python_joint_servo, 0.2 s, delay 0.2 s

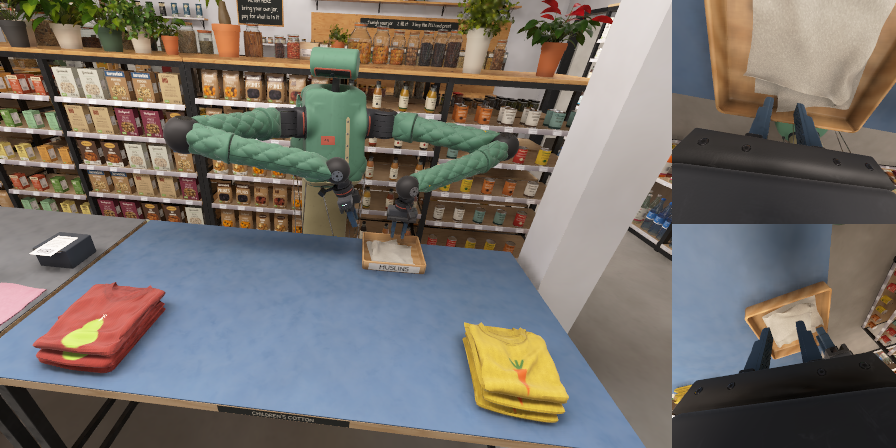R joints 98 41 -103 123 -84 59 7, 613 -9 160, -3 37 -93, -95 27 14, 34. L joints 89 55 -105 130 80 -76 62, 565 190 57, -1 -4 -100, -26 -97 4, 30. Torso joints 645. Base. Camera 1597 -281 711, -85 18 -49, 18 98 5
right.servo_j([1.710, 0.709, -1.803, 2.148, -1.471, 1.027, 0.124])
right.gripper.move(0.034)
left.servo_j([1.557, 0.955, -1.840, 2.275, 1.392, -1.324, 1.078])
left.gripper.move(0.030)
torso.move(0.645)
base.move(0.000, 0.000, 0.000)

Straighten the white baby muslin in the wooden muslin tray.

right.servo_j([1.705, 0.708, -1.807, 2.148, -1.478, 1.023, 0.125])
left.servo_j([1.544, 0.947, -1.861, 2.265, 1.367, -1.304, 1.081])
torso.move(0.649)
